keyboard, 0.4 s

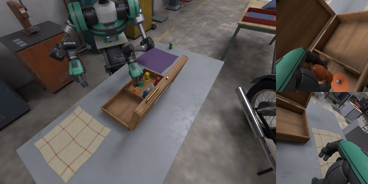R -356 534 566, 4 100 -8, 34 -9 -94, 50, tips 15 14 124, 24 80 125, 6 80 125, -10 40 66, -22 39 60. L -49 599 597, 4 100 -8, -40 9 91, 24, tips 15 -23 124, 23 -62 125, 6 -60 125, -10 -43 56, -22 -42 51. Base. Camera 681, -4 75 66, 100 5 0

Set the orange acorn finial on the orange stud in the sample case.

L> a5 f28 s4 e2 x15
